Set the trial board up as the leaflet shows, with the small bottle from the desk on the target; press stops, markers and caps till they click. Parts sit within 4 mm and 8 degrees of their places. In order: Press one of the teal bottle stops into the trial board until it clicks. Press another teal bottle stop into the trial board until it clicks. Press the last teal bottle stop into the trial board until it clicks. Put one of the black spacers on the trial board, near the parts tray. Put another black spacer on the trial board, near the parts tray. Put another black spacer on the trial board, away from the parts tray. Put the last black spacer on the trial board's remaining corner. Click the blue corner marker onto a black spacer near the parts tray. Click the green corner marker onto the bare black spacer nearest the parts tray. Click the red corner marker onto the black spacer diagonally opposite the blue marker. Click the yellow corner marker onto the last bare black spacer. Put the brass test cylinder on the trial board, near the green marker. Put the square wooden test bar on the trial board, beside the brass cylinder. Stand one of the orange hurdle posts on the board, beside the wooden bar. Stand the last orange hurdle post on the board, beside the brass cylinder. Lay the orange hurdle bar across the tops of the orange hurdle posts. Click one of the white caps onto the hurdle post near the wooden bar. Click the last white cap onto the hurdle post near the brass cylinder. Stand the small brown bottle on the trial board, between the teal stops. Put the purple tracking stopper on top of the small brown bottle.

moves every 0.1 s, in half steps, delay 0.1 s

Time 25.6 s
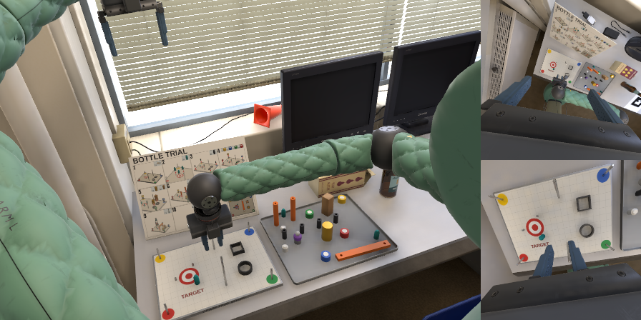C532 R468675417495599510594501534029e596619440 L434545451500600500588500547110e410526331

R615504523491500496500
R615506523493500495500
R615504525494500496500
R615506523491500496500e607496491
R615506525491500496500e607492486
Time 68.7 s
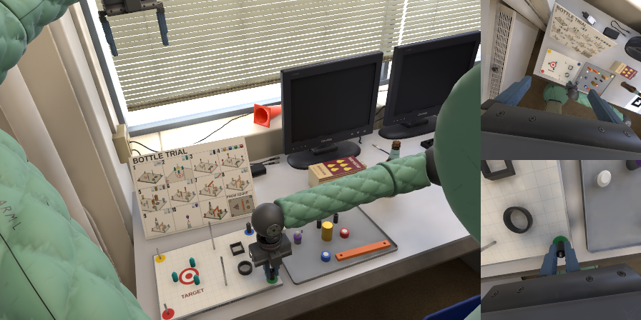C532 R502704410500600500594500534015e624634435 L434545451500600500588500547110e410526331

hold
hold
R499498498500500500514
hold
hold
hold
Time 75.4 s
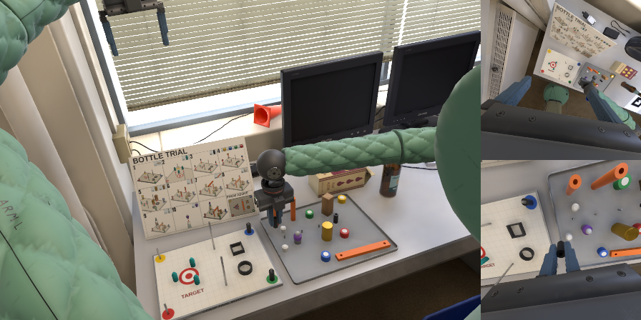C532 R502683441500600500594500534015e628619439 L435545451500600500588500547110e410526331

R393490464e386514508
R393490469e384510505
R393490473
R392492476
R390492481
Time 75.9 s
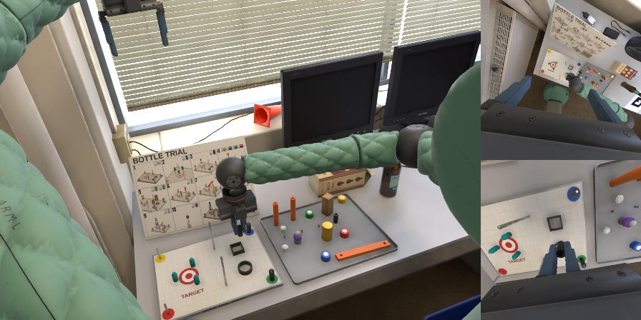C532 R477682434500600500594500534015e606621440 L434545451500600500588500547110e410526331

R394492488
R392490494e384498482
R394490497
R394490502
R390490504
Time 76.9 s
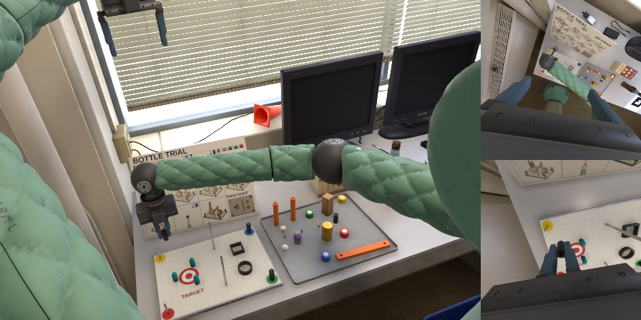C532 R419681434501600499594500534015e549618427 L434545451500600500588500547110e410526331

R459544507
R484538504
R499524503
R505508502
R504500500
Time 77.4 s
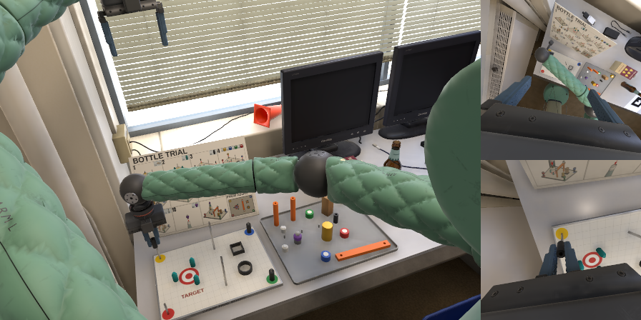C532 R411690436500600500594500534015e537622419 L434545451500600500588500547110e410525331

hold
hold
hold
hold
R504496500
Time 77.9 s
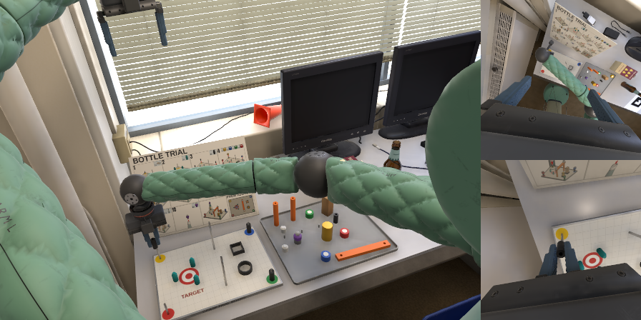C532 R411691436500600500594500534015e537622419 L434545451500600500588500547110e410526331

R507496501
R507496501
hold
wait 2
R504498498
R502502499
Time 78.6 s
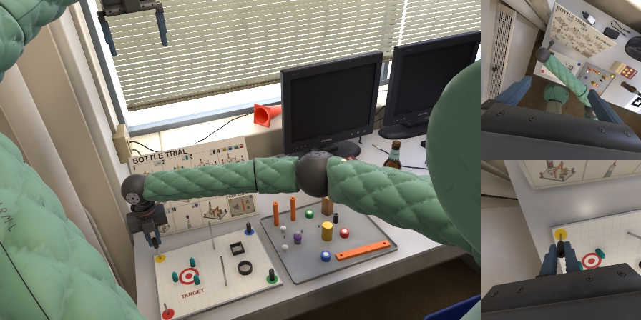C532 R412691436500600500594500534015e538622420 L434545451500600500588500547110e410526331

R502506499
R501508497
R504508498
R504508498
R504508500
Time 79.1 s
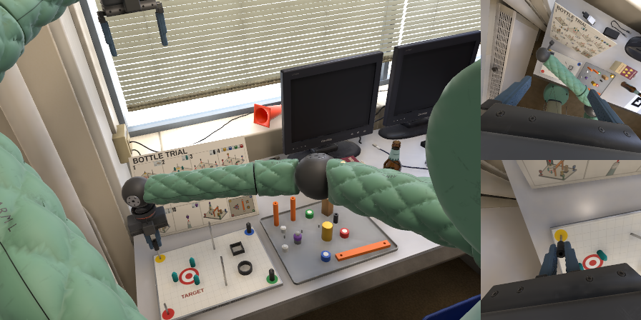C532 R412693436500600500594500534015e537623419 L434545451500600500588500547110e410526331

R502508499
R502508499
R504508498
R504508498
R504508498
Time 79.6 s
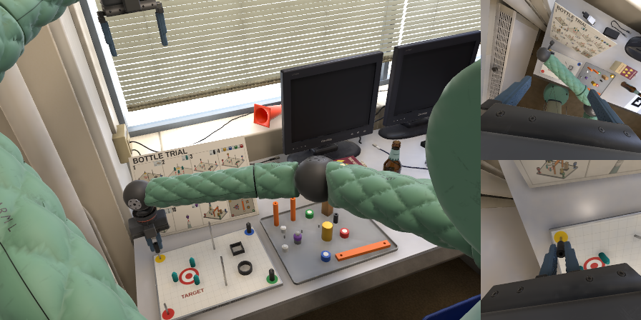C532 R412697436500600500594500534015e537625418 L434545451500600500588500547110e410526331

R502508499
R502508499
R502506499
R504506498
R504506498
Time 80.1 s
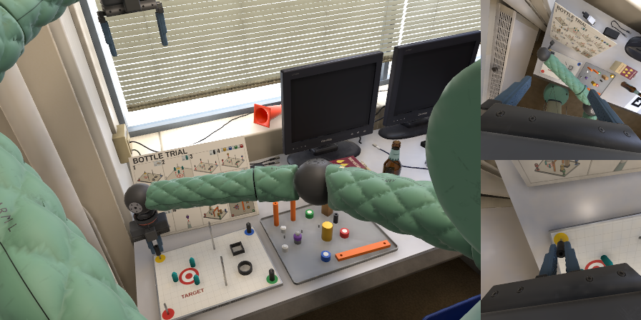C532 R411699436500600500594500534015e537627417 L434545451500600500588500547110e410526331

R504508498e479504486
R502508499
R502508499
R502508499
R504506498
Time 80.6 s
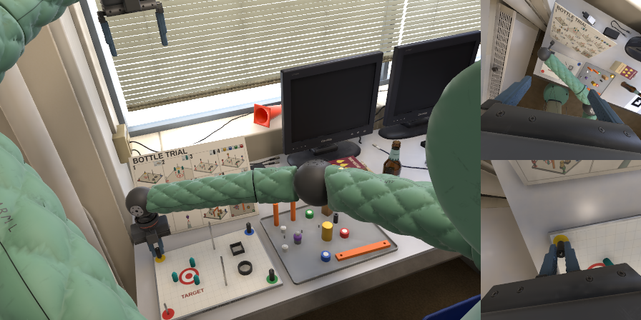C532 R411703436500600500594500534015e536627417 L434545451500600500588500547110e410526331

R504506498
R504508498
hold
R502500499
hold
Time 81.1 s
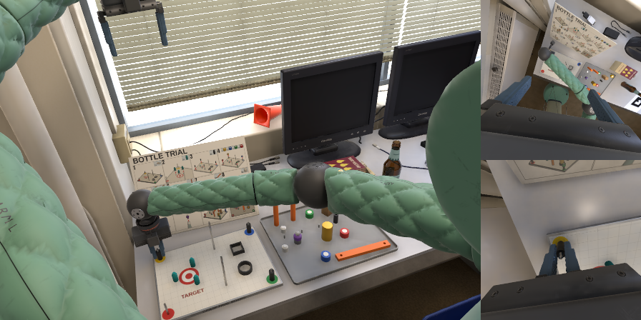C532 R412705436500600500594500534015e536628416 L434545451500600500588500547110e410526331

hold
hold
hold
R504498498500500500514
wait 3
R502492499
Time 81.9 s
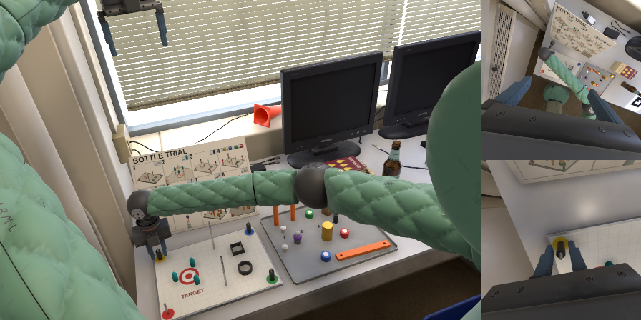C532 R412705436500600500594500534029e536629416 L434545451500600500588500547110e410526331

R502476499
R504456500
R513430504
R529414512e515466521
R556420528e542468535
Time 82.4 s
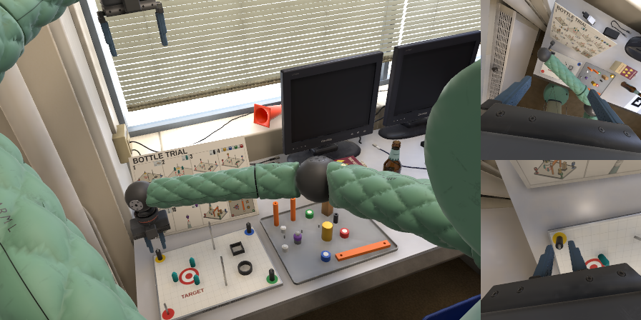C532 R413695437500600501594500534029e538625419 L434545451500600500588500547110e410526331

R581434540e564476542
R595458551e576488540
R600472553
R604484551
R604488546
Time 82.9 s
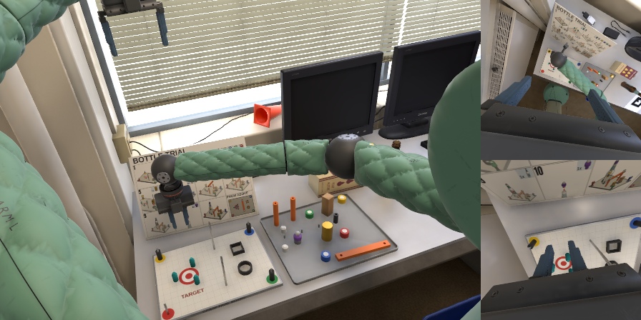C532 R434682449499600501594500534029e558618431 L434545451500600500588500547110e410525331

R606490547e582502526
R607492545e585500522
R611492543e590500520
R611492538e588504514
R613492537e589502512
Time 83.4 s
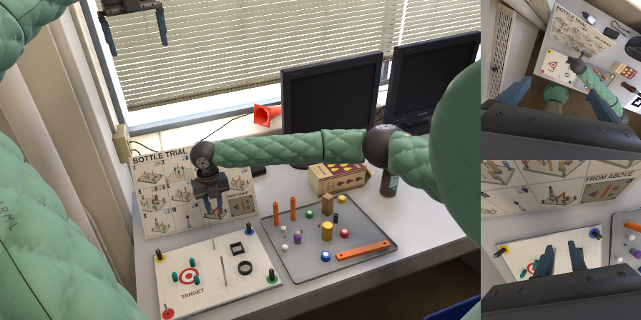C532 R462681460499600501594500534029e585618439 L434545451500600500588500547110e410526331

R612492531e587502508
R614494526e589502504
R612492522500500500503e592498501
R615492519
R614492514
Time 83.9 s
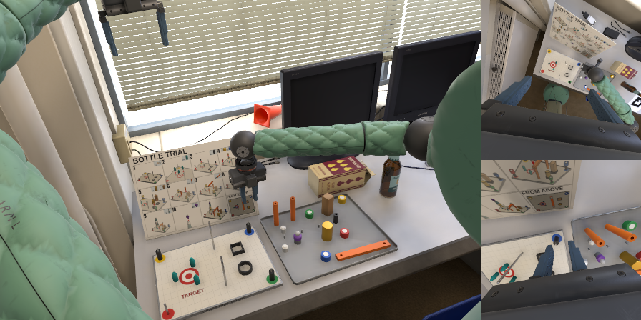C532 R491680468499600501594500534029e613616441 L434545451500600500588500547110e410526331

R614492510
R614492505
R613492502e588492483
R614494499e590488479
R614496496e590488475
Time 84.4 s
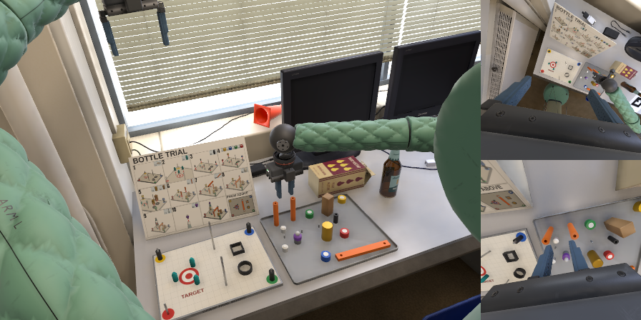C532 R521678471499600501594501534032e641614438 L435545451500600500588500547110e410526331

R613504493
R612512491
R611524489
R603540491
R588554492
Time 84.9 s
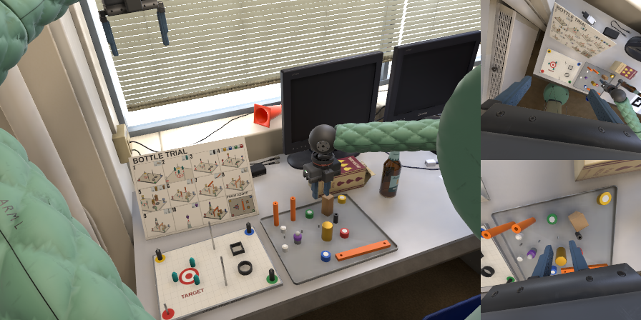C532 R550682469499600501594501534032e668612428 L435545451500600500588500547110e410526331

R561564492
R530560494e504518494
R510544497e490514503
R502522499
R500508496
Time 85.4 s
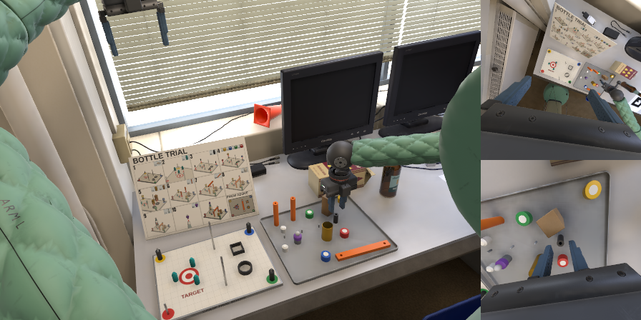C532 R562697469499600500594500534032e677615422 L434545451500600500588500547110e410526331

hold
hold
hold
hold
hold
R497496499
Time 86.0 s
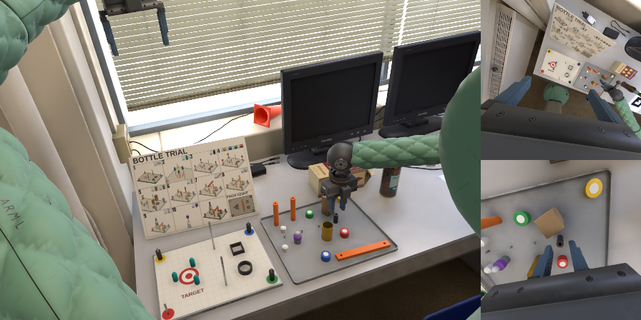C532 R562698468499600500594500534032e677615422 L435545451500600500588500547110e410526331

R495496498
R494496496
hold
hold
R501498497
R501508497
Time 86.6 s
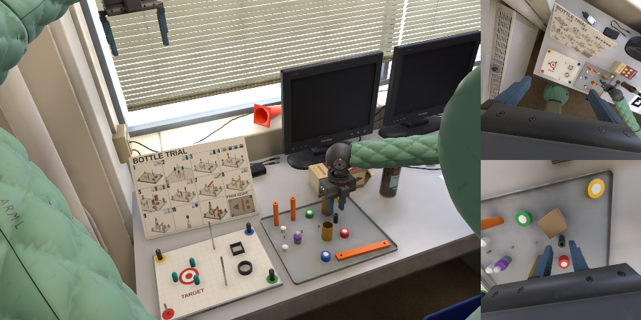C532 R561698468499600500594500534032e677615423 L435545451500600500588500547110e410526331

R501520497
R501534497
R501538497
R501530497
R501516497
